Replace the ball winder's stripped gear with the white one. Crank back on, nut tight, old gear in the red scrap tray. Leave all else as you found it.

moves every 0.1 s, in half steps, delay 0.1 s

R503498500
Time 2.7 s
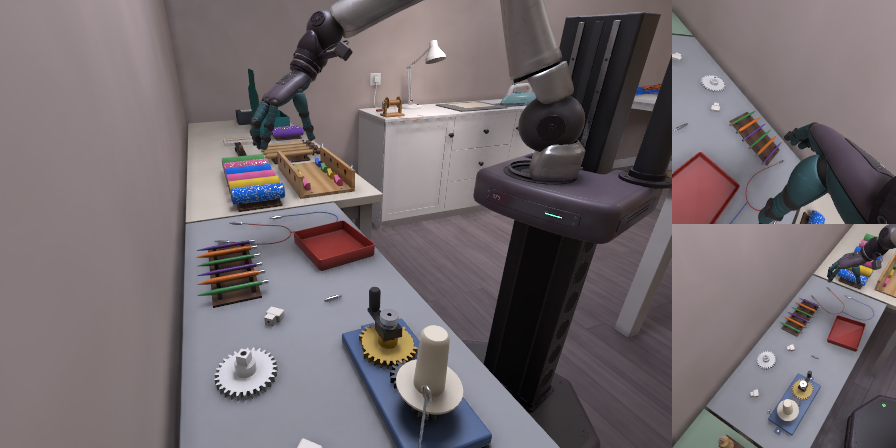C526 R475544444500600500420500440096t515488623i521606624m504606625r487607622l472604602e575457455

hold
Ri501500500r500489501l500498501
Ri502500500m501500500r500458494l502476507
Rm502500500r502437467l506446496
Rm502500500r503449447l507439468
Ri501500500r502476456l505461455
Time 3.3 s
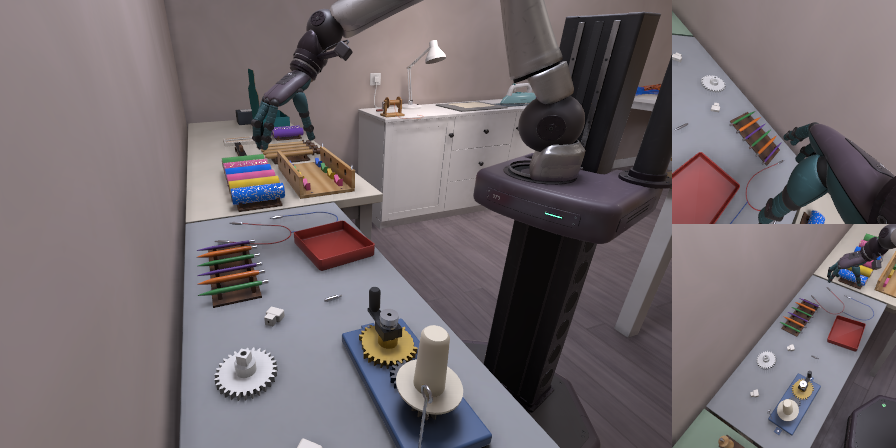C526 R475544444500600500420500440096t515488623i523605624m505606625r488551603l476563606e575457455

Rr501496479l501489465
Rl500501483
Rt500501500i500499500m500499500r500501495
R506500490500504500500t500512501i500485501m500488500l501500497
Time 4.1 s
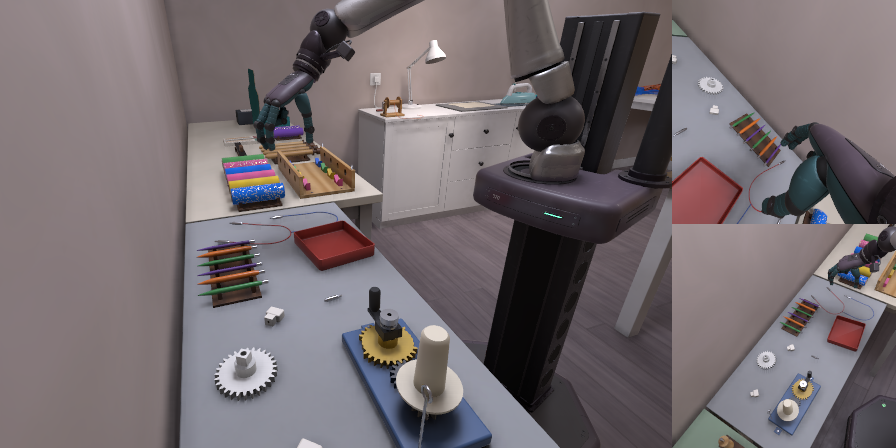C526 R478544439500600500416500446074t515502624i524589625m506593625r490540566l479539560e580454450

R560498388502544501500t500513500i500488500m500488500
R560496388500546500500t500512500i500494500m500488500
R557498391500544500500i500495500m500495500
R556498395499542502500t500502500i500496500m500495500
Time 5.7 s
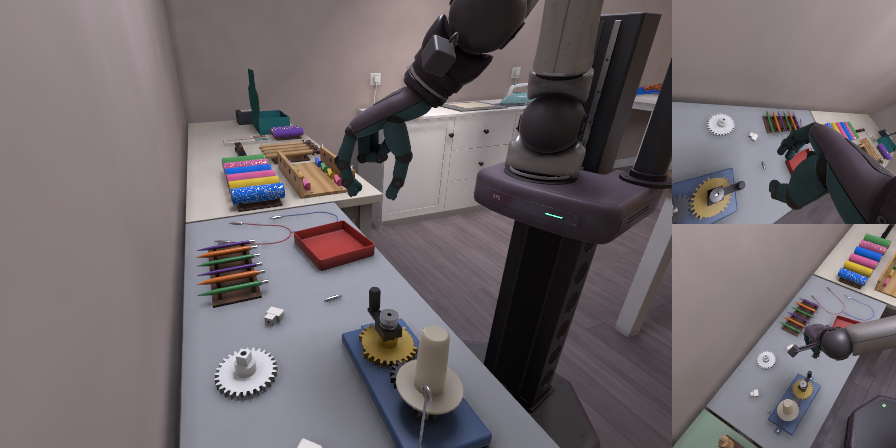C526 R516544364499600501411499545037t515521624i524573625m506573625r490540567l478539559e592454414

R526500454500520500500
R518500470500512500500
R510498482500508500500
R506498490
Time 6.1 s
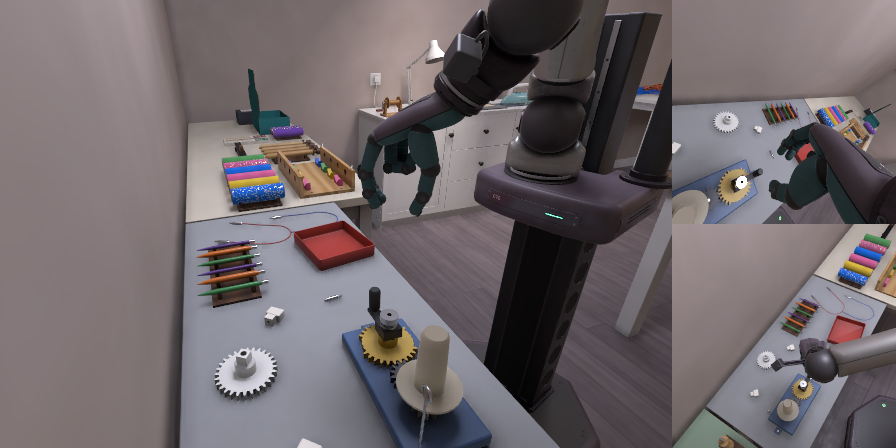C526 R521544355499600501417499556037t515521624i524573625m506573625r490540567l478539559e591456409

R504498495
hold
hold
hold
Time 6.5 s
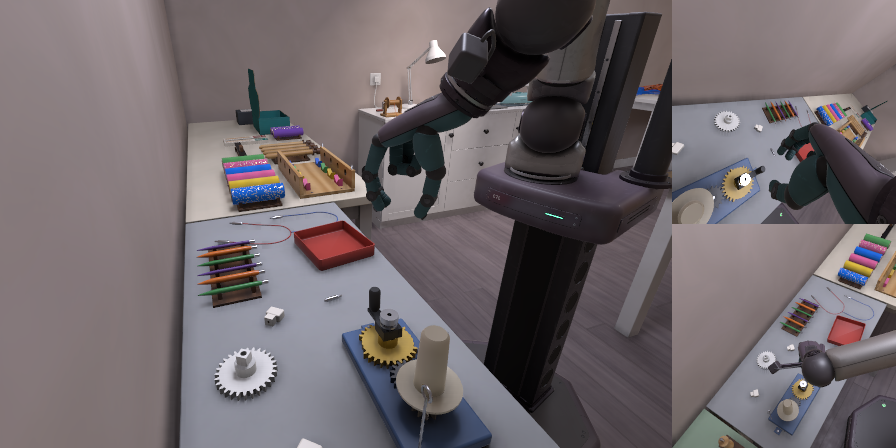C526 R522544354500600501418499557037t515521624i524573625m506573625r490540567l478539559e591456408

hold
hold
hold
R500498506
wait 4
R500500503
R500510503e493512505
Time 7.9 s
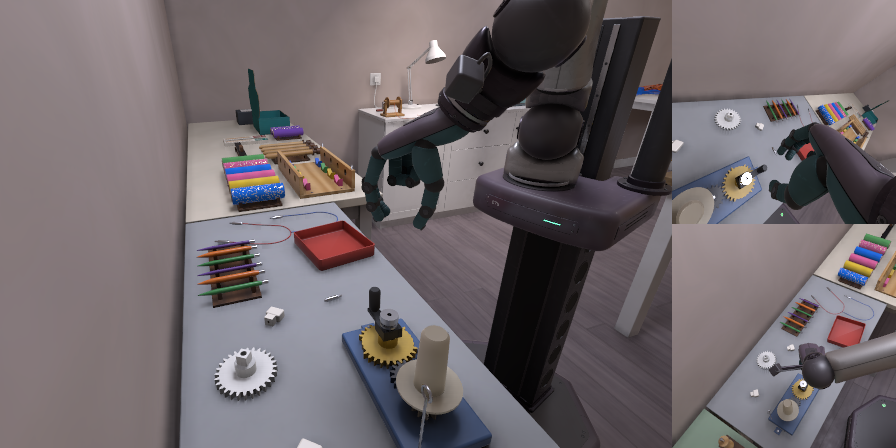C526 R522550354500600501418499557037t515521624i524573625m506573625r490540567l478539559e590462409

R500560503e498554496
R500554503e498554499
R500552503e500554500
R502550504e500554500
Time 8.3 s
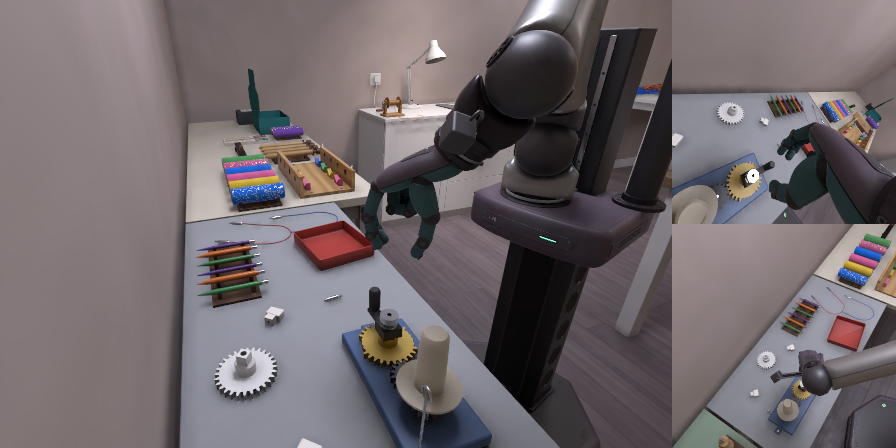C526 R522560354500600501418499557037t515521624i524573625m506573625r490540567l478539559e590471408

R500552503e500554500
R500550503e500554500
R500550503e500554500
R500550503e500554500
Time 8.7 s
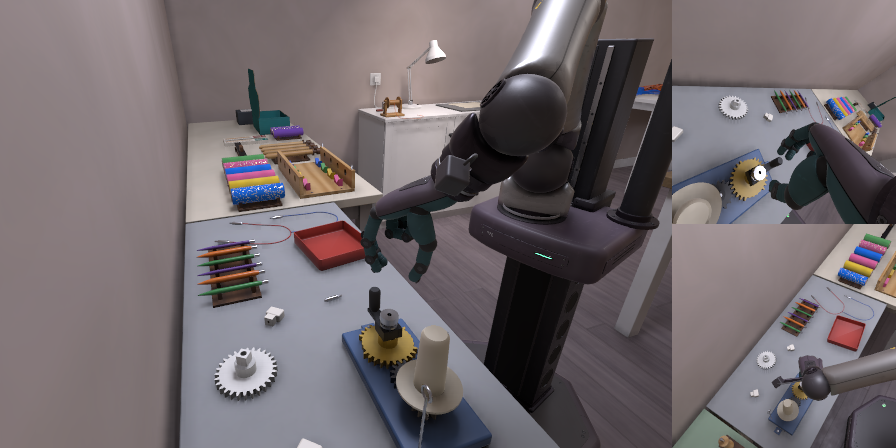C526 R521569354500600501418499557037t515521624i524573625m506573625r490540567l478539559e590480408

R500552503e500554500
R500548503e500554500
R500538503e502548504
Re502532504
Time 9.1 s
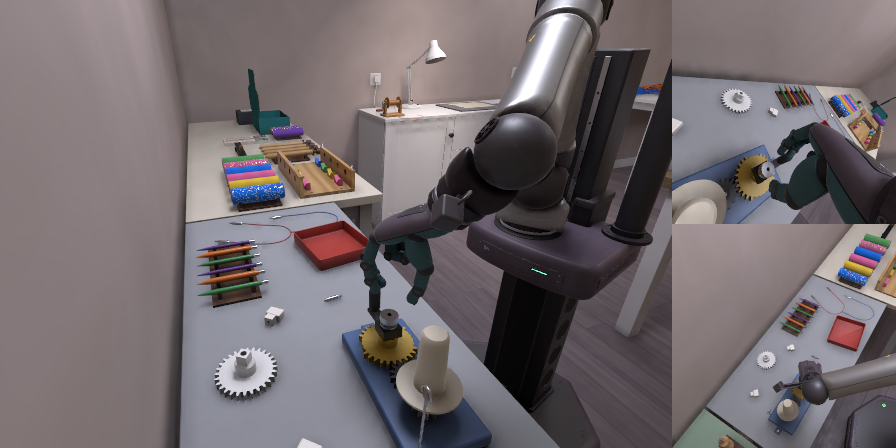C526 R521578354500600501418499557037t515521624i524573625m506573625r490540567l478539559e590489408

hold
hold
hold
R496514505498504499500
R492528506498508499500
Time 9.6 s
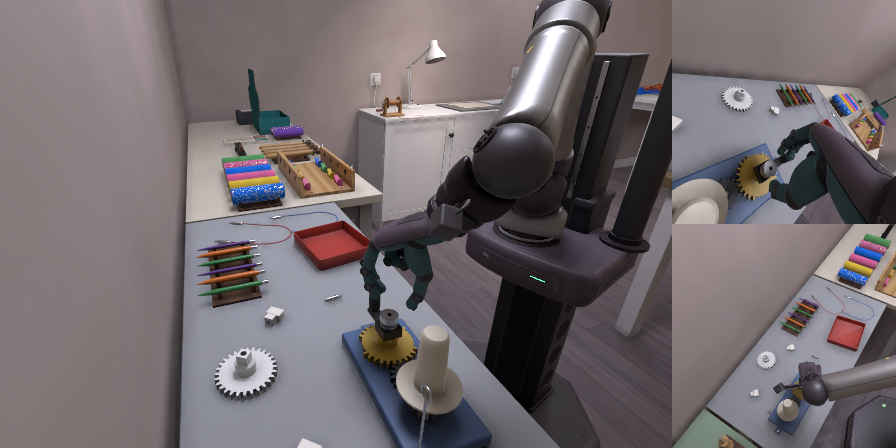C526 R521579354500600501418499557037t515521624i524573625m506573625r490540567l478539559e590491409

R492536506498508499500
R496536505
R499528504
R500522503
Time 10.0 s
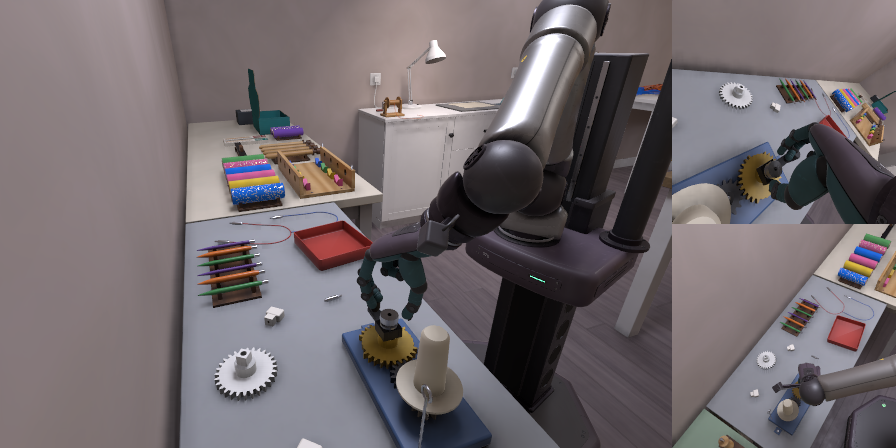C526 R520585355500600500420500560037t515521624i524573625m506573625r490540567l478539559e588493406

R500514503
R500508503
R500504503
hold
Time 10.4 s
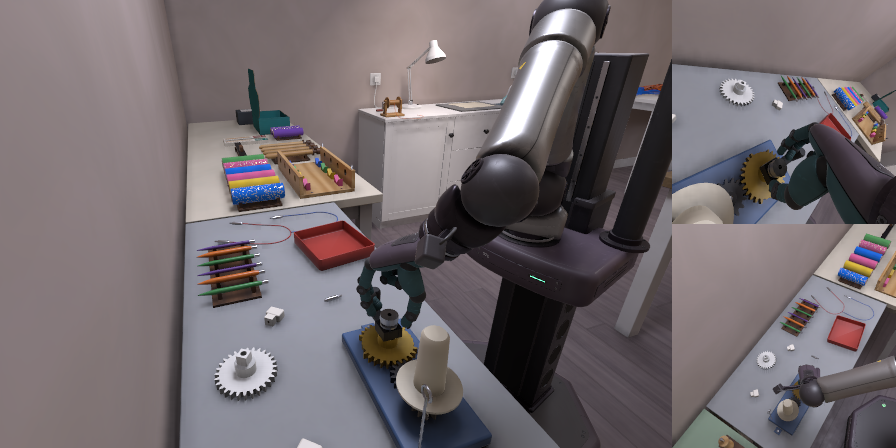C526 R520587355500600500420500560037t515521624i524573625m506573625r490540567l478539559e588493405

hold
hold
R502500504t500504500i500495500m500496500
R502502504
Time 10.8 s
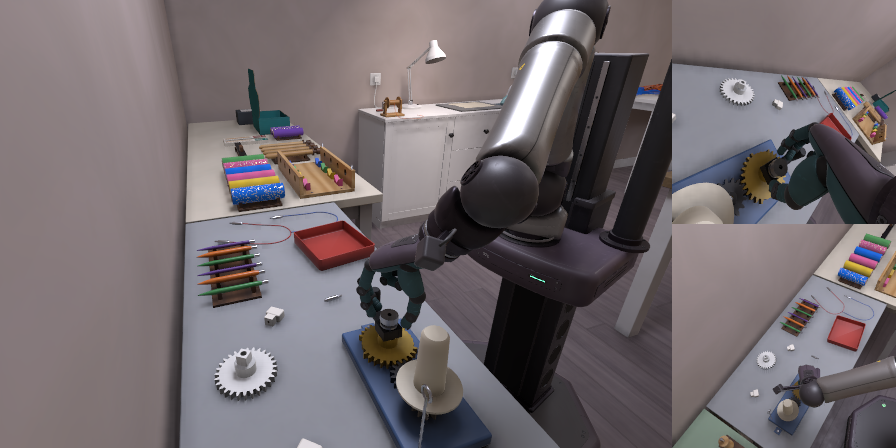C526 R520587355500600500420500560036t515521624i524572625m506573625r490540567l478539559e588493405

Rt500504500i500495500m500496500
R500500503t500503500i500495500m500496500
Rt500503500i500495500m500496500
Rt500503500i500495500m500496500
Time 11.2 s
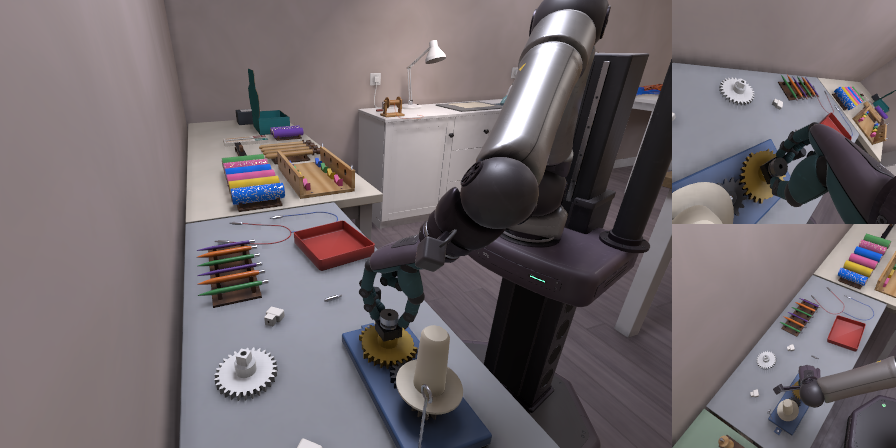C526 R520588355500600500420500560025t515526624i524566626m506567625r490540567l478539559e588493405

Rt500503500i500499500m500496500
Rt500499500m500496500
Rm500496500
Rm500496500
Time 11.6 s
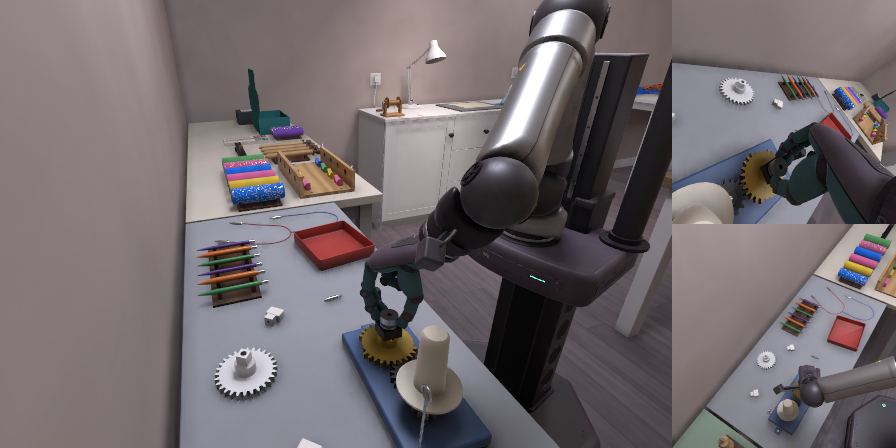C526 R520588355500600500420500560023t515525624i524565626m506562625r490540567l478539559e588493405

Rt500504499i500497499m500499499r500500499
Rt501514497i499492498m500495498r500500497l501500498
Rt501516496i499491497m500494497
R500498503500494500500t501517495i499491497m500493497r500500497l501501497
R500498503500456500500t501517495i498490497m500493497r500500497
R497498503499412502500t501517495m500492497r500500497l501500498
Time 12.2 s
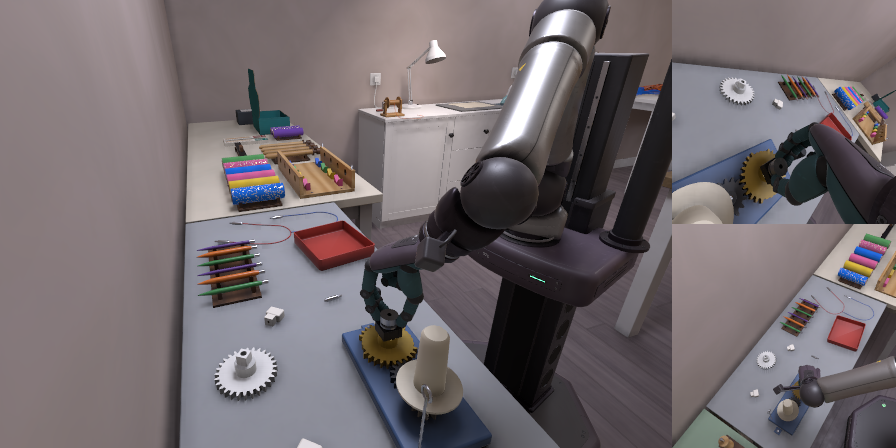C526 R520588355500600500419500558018t515529624i524563625m506561624r490540563l479540557e588493407

R497498503499380502500t501520494i498489497m500491497r500500497l500500498
R499498502499370502500t501523492i498487496m500491496r500500497l500500498
R500498500499382502500t501524492l500500498
R501498498497398500500t499525491i498485495r500501497l500501498
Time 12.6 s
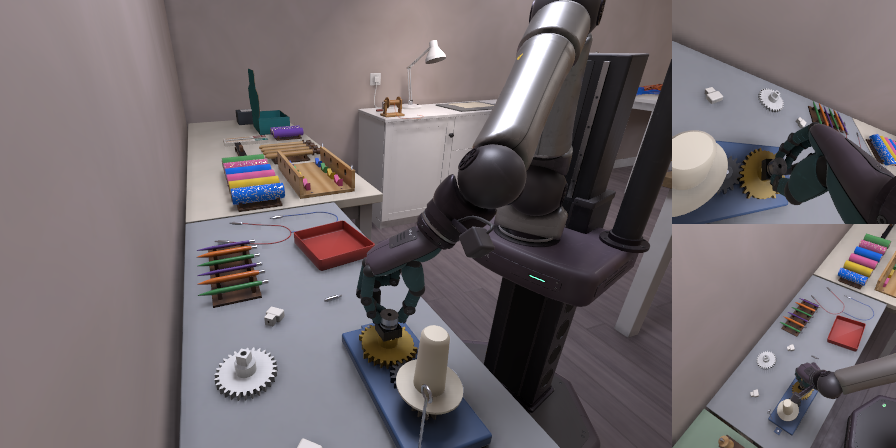C526 R520588356501600500400501505016t518529624i523563625m506557623r490540560l479540554e592488417

R501498496497410500500t496524491m500497498l500501498
R501498496499416502500t494523491i499482494l500501498
R501498496499422502500
R501498498499426502500t499522492i498483494m500492497r500501499l500501499
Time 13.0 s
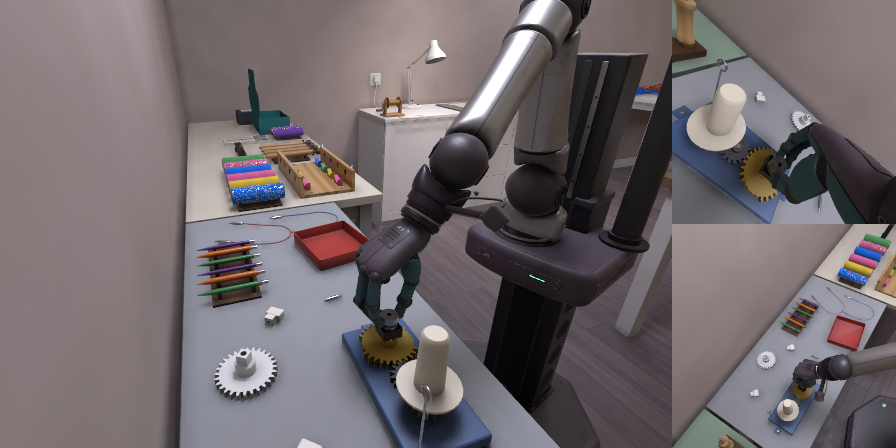C526 R520588356501600501416501446016t514531623i524564626m506560624r490541557l478541552e589487428

R502498501500426500500
R502500501500420500500e408526582
R502498501498414499500t505522492i498485495m499490496r499501499
R502498501498406499500
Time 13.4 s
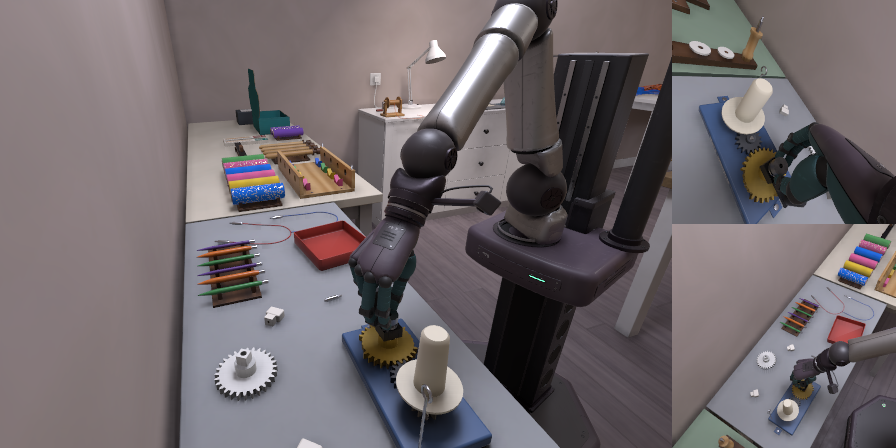C526 R520588355500600501447501415015t512531623i524563625m506560624r490542556l478542551e576490440

R504498501498392499500
R504498501498376499500
R504498501498368499500t506522492r500501500
R506498502498364499500
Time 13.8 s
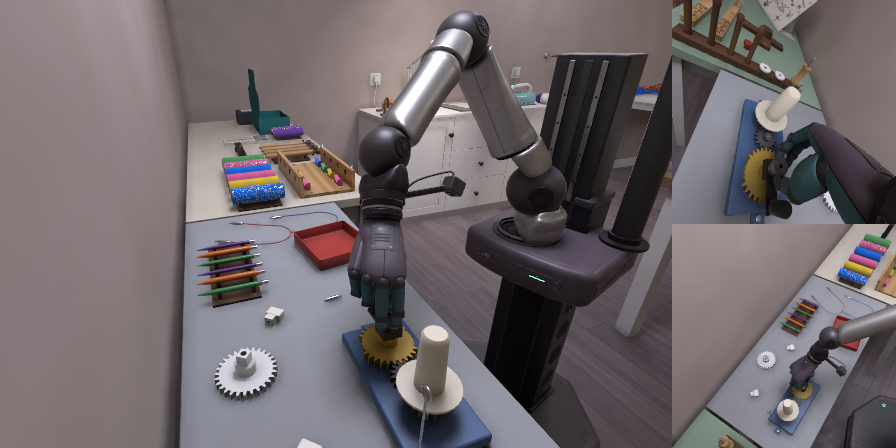C526 R519588355500600501508501400015t512531623i525563625m505560624r490542556l478542551e553506453

R505498504501362498500
R506500505501360498500
R506500505503360500500
R506500505503362500500
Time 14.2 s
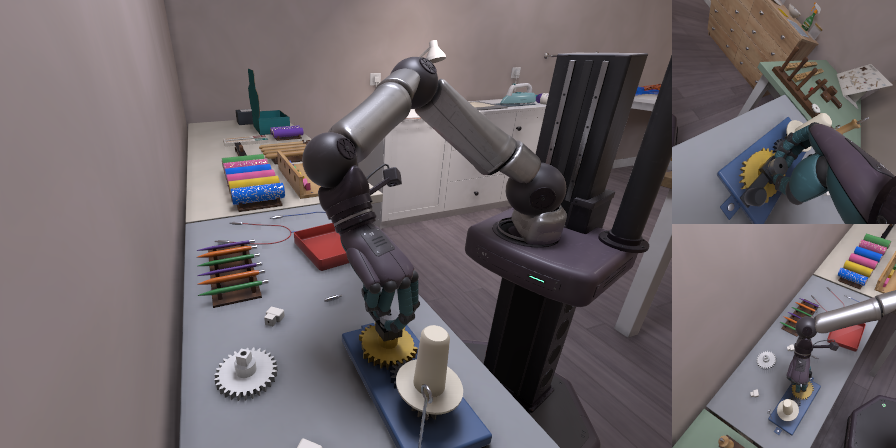C526 R520588354499600499577500437016t513531623i525563626m505560624r490543556l478542551e536523444

R505500507504362501500t507522492i497484494
R503500508506370500500
R503500508506406500500
hold
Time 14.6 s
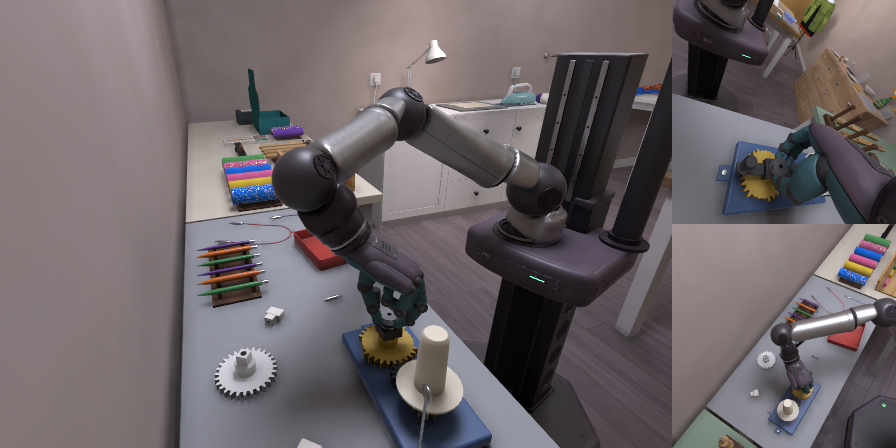C526 R520588354500600498600500501016t513530624i524563625m505560624r490543556l478542551e531531430

Rt507524491i497485495m500492497
hold
hold
Rt505519494i498489496m500495498
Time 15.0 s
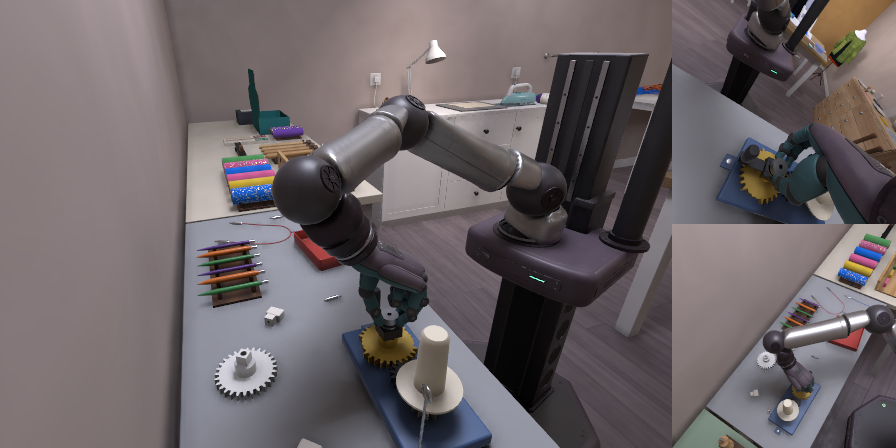C526 R520588354501600499597500523016t513530624i523562625m505559624r490543556l478542551e531533424

R498498509504506501500t502507499i500496499m500498499
R498492509504518501500t500499500i500501500m500501500
R498486509503538503500t500497500i500503500m500503500
R499488507503574503500t501496500i500505500m500505500e503478561
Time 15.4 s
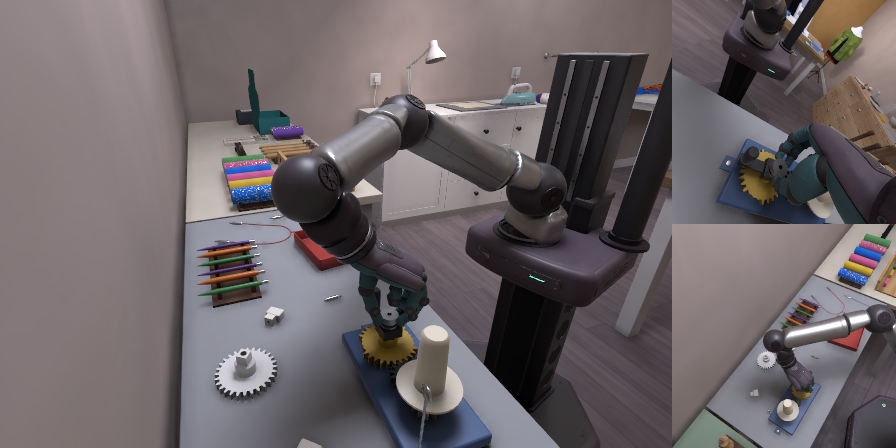C526 R520587355500600499599500514021t513527624i523564626m505562625r490543556l478542551e532532426

R500492506502606501500t502494500i500507500m500508500r500498503l501498502
R500498503503630500500i500505500m501509500r500498506l500499503
R500498503501638498500t501498500m501506500r500500505l501498506
R502500501501642498500m501501500r500500503l500499503
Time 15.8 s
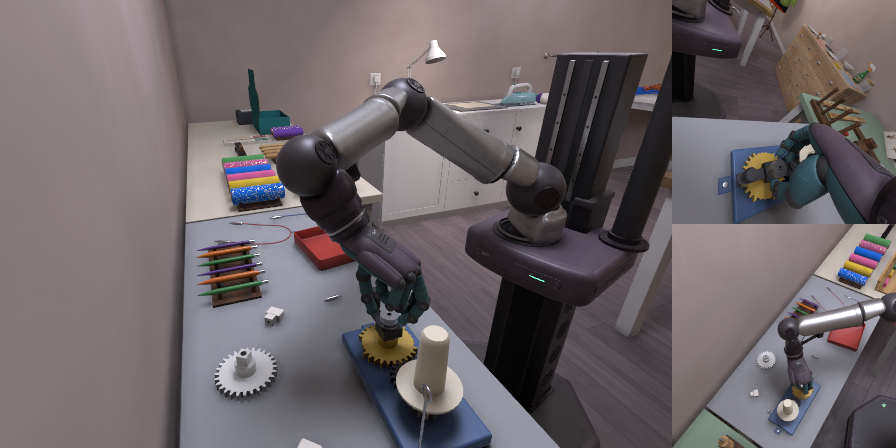C526 R520585355499600500586500449034t514522624i523570626m506571625r490541561l478540554e535523443

R502502501501642498500t501501500r500500502l501498503
R500504503501644498500r500500502l501499503
R500504503500644500500r500500502
R500504503500644500500r500500502l500500502
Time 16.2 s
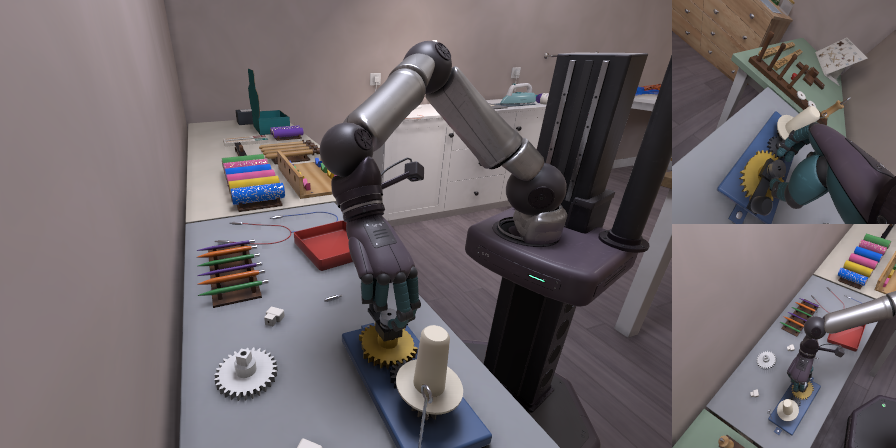C526 R520585355501600501521501402032t515523624i523570626m506570625r490541564l479539558e553505453

R502504504500638500500
R499502504499620502500r500499501
R499498504499598502500r500499501
R499494504500582503500
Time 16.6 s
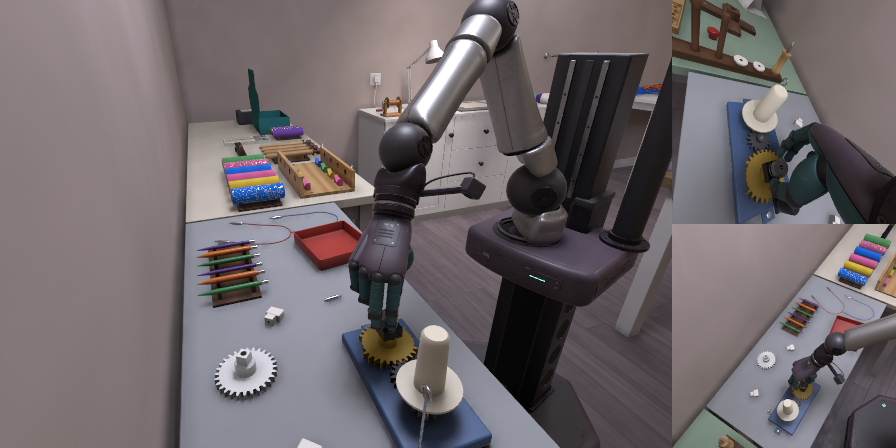C526 R520587355502600501457502410032t515523624i523570626m506570625r490541565l479539559e572492444

R500494503500576503500r500500501
R502494501500574503500
R502494501499574502500
R500494503499576502500
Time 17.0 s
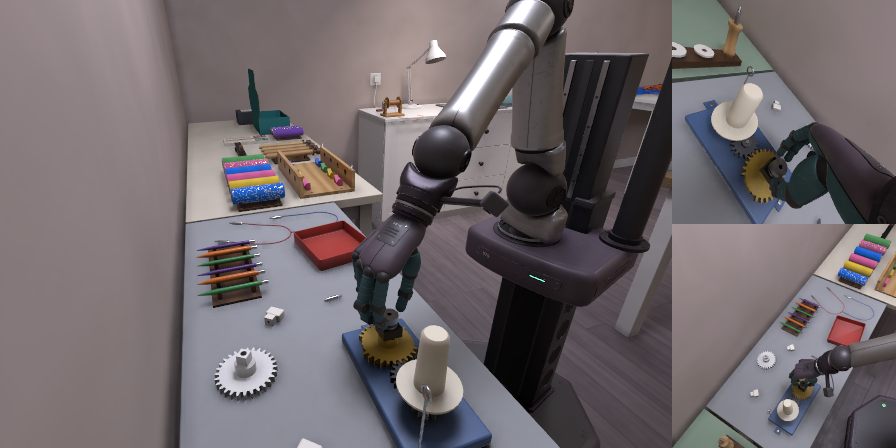C526 R520586355502600500419502442032t515523624i523570626m506570625r490540566l479539559e590486429

R500496503500584503500
R499496502500598503500e506508450
R497496500500612503500
R496496502500626503500
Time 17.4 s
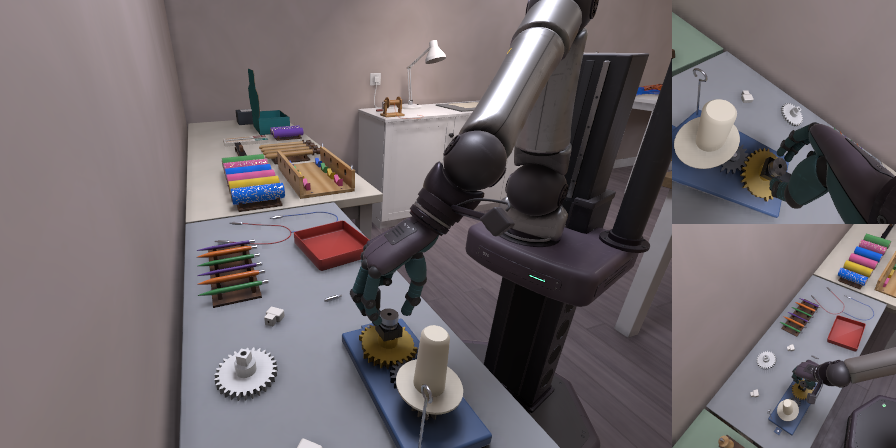C526 R520586355501600499400501492032t515523624i523570626m506570625r490540566l479539559e592487421

R499500502502628501500
R502506501502606501500
R503512503503576500500
R503512503501542498500
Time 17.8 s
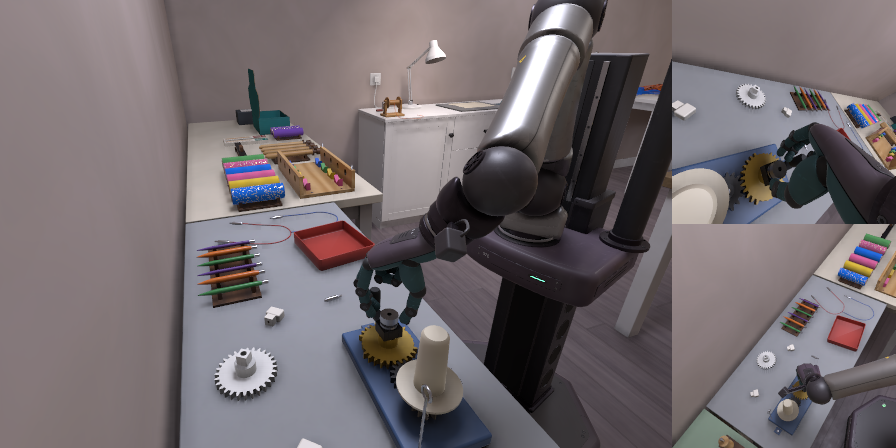C526 R520587355500600499415500553032t515523624i523570626m506570625r490540566l479539559e588492408

R503506503
R502502504500506500500
hold
hold
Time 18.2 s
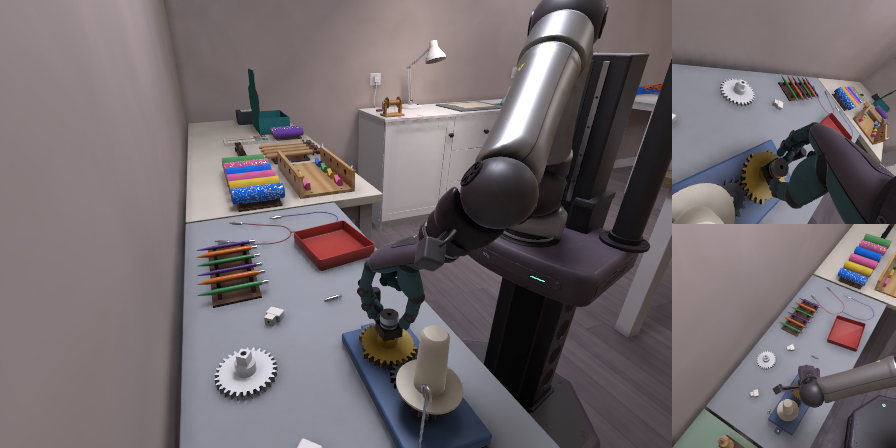C526 R520588355500600500420500560032t515523624i523570626m506570625r490540566l479539559e587493405

Ri500498500m500499500
Rt500504500i500495500m500496500
Ri500495500m500496500
Ri500494500m500496500
Rt500503500i500494500m500496500
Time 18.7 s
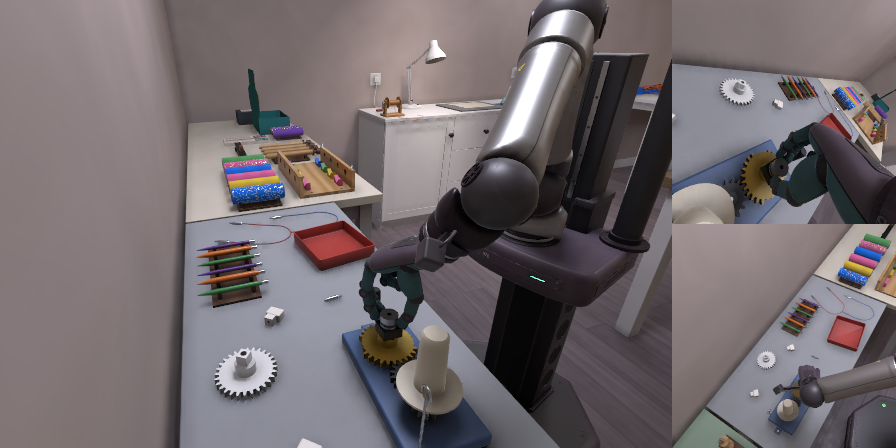C526 R520588355500600500420500560024t515526624i523565626m506566625r490540566l479539559e587493405

Rt500503500i500494500m500496500
Rt500499500i500499499m500495500
Ri500500499m500495500
Rm500495500
